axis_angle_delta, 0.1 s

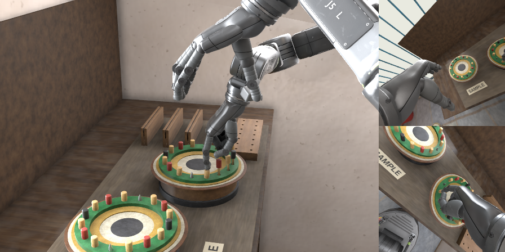R 405 25 137, -34 -5 -94, 93 11 -34, 0, tips 33 78 94, 29 110 121, 5 40 64, -10 37 59, -22 37 55. L 412 319 394, 0 0 -100, -100 5 0, 96, tips 15 12 123, 21 -106 124, 4 -106 125, -13 -107 122, -28 -104 102. Base. Camera 347 998 620, 15 -91 -39, -99 -16 0

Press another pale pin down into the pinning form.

right position: 0.3 0.1 0.7; rotation: -0.30 0.95 0.09 2.6; index: 0.1 -0.4 0.2; middle: 0.0 0.0 0.0; ring: 0.0 0.0 0.0; little: 0.0 0.0 0.0
left position: 0.2 0.0 0.0; rotation: -0.01 0.98 -0.20 0.1
base: 0.0 0.0 0.0
